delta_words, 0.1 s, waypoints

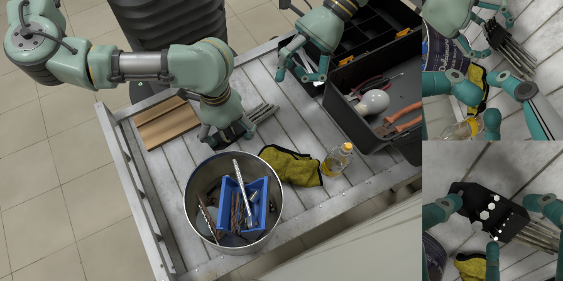R -30 618 322, 10 100 -1, 81 -7 58, 76, tips 0 -46 147, 40 23 146, -40 23 147. L 92 512 390, -62 66 -42, -27 32 91, 9, tips 0 0 147, 16 -10 108, -16 -10 109. Base. Camera 643, -11 90 43, 99 12 0

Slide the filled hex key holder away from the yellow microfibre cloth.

R down 4 close 1i499499500m500500500 L up 1 near 1 tipaway 0t500500500i500499500m500500500 B500500500
